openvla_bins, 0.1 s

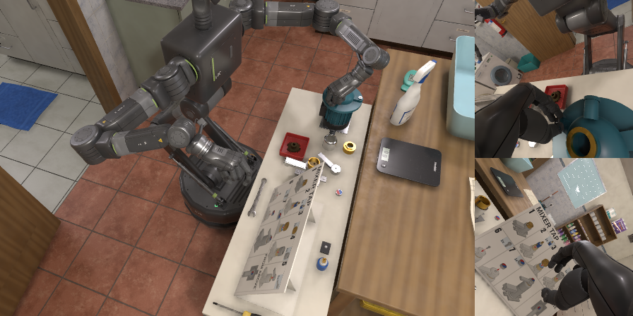R 0 69 1053, 29 82 49, 93 -11 -36, 35, tips 15 22 125, 24 72 126, 6 72 125, -10 40 66, -21 39 60. L 378 -219 1351, 4 57 82, 96 -24 12, 5, tips 16 -35 125, 24 -54 126, 7 -56 125, -10 -42 59, -22 -41 54. Base. Camera 1976, -4 -57 -82

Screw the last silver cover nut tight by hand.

128 128 128 128 128 128 95 128 128 128 128 128 128 128 128 128 128 128 128 128 128 128 128 128 128 128 128 128 0 128 128 128 128 128 128 128 128 128 128 128 128 128 128 128 128 128 128
